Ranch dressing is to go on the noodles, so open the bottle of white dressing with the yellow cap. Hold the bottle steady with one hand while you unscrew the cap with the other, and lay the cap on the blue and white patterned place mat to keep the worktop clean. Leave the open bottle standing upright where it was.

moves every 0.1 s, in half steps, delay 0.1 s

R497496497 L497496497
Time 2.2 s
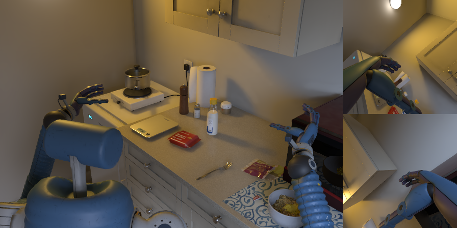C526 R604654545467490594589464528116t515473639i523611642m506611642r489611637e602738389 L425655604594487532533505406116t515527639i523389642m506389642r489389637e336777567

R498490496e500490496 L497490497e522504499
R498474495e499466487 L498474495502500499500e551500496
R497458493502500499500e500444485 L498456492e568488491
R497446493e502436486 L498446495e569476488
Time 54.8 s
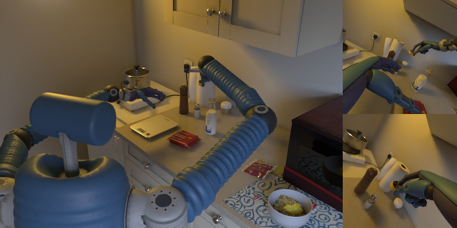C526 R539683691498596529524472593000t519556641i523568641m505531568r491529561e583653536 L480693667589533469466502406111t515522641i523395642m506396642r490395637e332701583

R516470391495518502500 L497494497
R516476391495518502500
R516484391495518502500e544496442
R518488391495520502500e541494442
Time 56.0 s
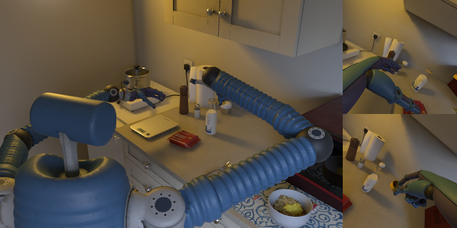C526 R553680621504597522562480576000t519556641i523568641m505531568r491529561e612654491 L480693667589533469466502406111t515522641i523395642m506396642r490395637e332701583

R524520394493520503500
R524524394494520501500
R527526395494518501500
R530526398495518502500e520530429
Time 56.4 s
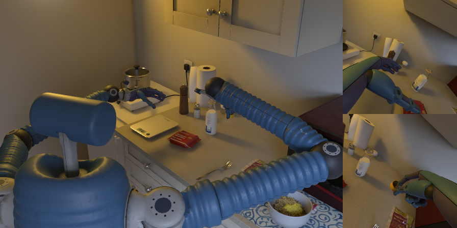C526 R559686598505598519572483567000t519556641i523568641m505531568r491529561e618661476 L480693667589533469466502406111t515522641i523395642m506396642r490395637e332701583

R533530399495520502500e516526429
R536532400494520501500
R540534405494520501500
R545538407495520502500
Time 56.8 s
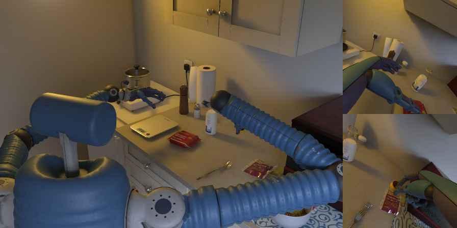C526 R566693576506599515581486557000t519556641i523568641m505531568r491529561e621668458 L480693667589533469466502406111t515522641i523395642m506396642r490395637e332701583

R549542410495520502500
R551544413494520501500
R550546418494518501500
R551550419496516502500
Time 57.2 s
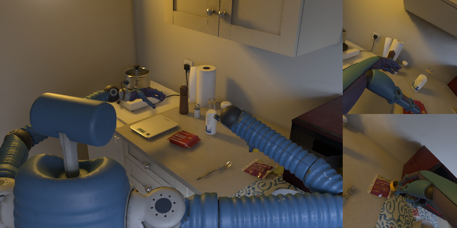C526 R579705555507599510590490543000t519556641i523568641m505531568r491529561e622679438 L480693667589533469466502406111t515522641i523395642m506396642r490395637e333701583

R549558425
R545566429e480552399
R540576438497500499500e478548409
R531580448e478540418
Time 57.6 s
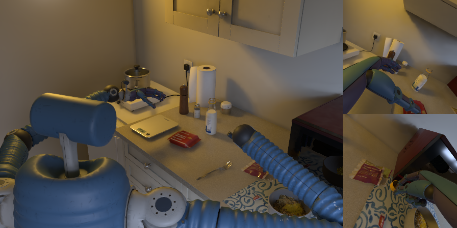C526 R588717541506599510591490540000t519556641i523568641m505531568r491529561e618690416 L480693667589533469466502406111t515522641i523395642m506396642r490395637e332702583

R520570467
R510558478
R503540488
R500518496 L497496499
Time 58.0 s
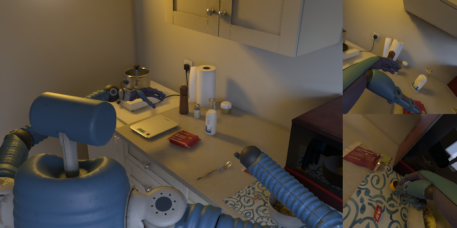C526 R592733535506599509591491540000t519556641i523568641m505531568r491529561e615692406 L480693667589533469466502406111t515522641i523395642m506396642r490395637e333701583

R499504498
hold
hold
hold
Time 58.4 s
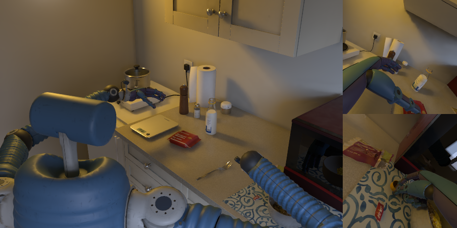C526 R593734535507599509591490540000t519556641i523568641m505531568r491529561e615692406 L480693667589533469466502406111t515522641i523395642m506396642r490395637e333701583

hold
hold
R498496501
hold
R498496501
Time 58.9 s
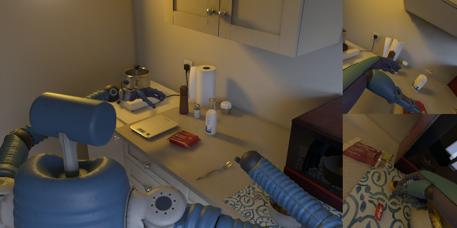C526 R593734535507599509591490540000t519556641i523568641m505531568r491529561e615692406 L480693667589533469466502406111t515522641i523395642m506396642r490395637e333701583

hold
hold
Rt498488502i500504500
Rt498485502i499504500
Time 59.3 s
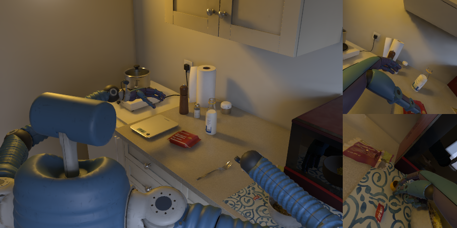C526 R593734535507599509591491540000t519553642i523569641m505531568r491529561e616692406 L480693667589533469466502406111t515522641i523395642m506396642r490395637e333701583

Rt498485502i499504500
Rt498487501i500505500
Rt498492501i500505501
hold
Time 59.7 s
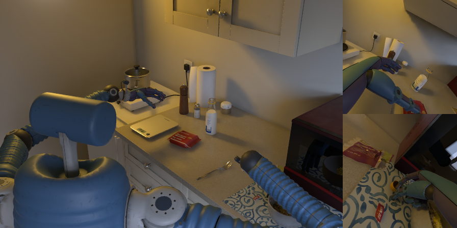C526 R593734535507599509591490540001t517537644i523576641m505530568r491529561e616692406 L480693667589533469466502406111t515522641i523395642m506396642r490395637e333701583

Ri500501501
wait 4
R498498496
Rt499497500
hold
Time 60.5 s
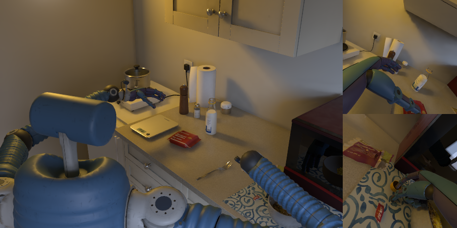C526 R593734535507599509591490540002t517537644i523577642m505530568r491529561e615692406 L480693667589533469466502406111t515522641i523395642m506396642r490395637e333701583

hold
R497484497
R497468497
R497442499502500499500
R494422501501500497500e507498521
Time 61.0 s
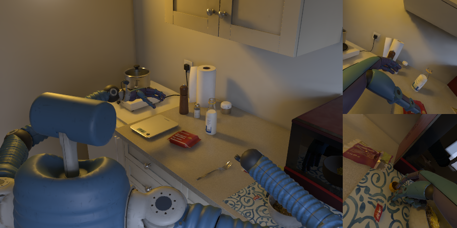C526 R593730535507599509591490540003t517535644i523577642m505530568r491529561e616692407 L480693667589533469466502406111t515522641i523395642m506396642r490395637e333701583

R485414507503500492500e512494532
R478416514505500487500e514486551
R468420526507500486500
R459430530507500486500
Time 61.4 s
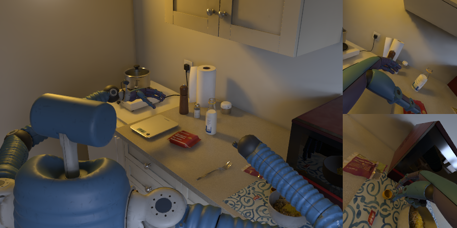C526 R590713538513598512590483539003t517535644i523577642m505530568r491529561e619689416 L480692667589533469466502406111t515522641i523395642m506396642r490395637e333702583

R454432534507500486500
R454438534505500487500
R464452527504500489500
R476468515503500492500
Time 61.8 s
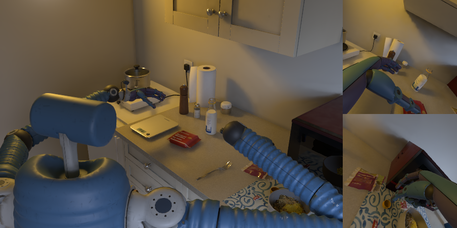C526 R581699545523596516588473538003t517535644i523577642m505530568r491529561e622681432 L480693667589533469466502406111t515522641i523395642m506396642r490395637e333702583

R487482506
hold
L498496496
hold
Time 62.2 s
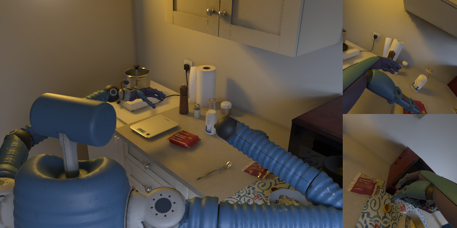C526 R580697547525595517587470538003t517535644i523577642m505530568r491529561e622680435 L480693667589533469466502406111t515522641i523395642m506396642r490395637e333701583

hold
hold
L497496499
hold
